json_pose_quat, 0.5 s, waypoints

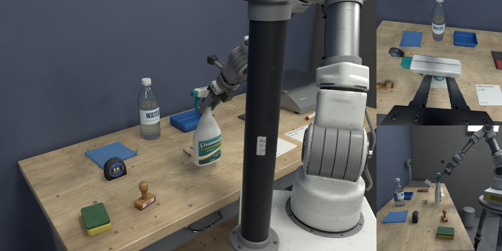R 457 285 232, 45 45 -77, 71 -71 0, 33. Camera -586 169 654, 90 15 -42, 16 -99 -3
{"arm": {"position": [0.457, 0.285, 0.232], "rotation": [0.131, -0.869, -0.359, -0.315], "gripper": 0.033}}

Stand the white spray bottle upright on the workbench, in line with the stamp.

{"arm": {"position": [0.453, 0.240, 0.201], "rotation": [0.131, -0.868, -0.359, -0.317], "gripper": 0.000}}
